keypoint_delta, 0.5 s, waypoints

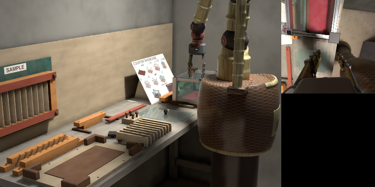R 328 478 2337, 0 100 1, 93 0 -37, 58. Base. Camera 1556, 0 25 97, 100 1 0

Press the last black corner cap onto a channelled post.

R358535362490500455507501543
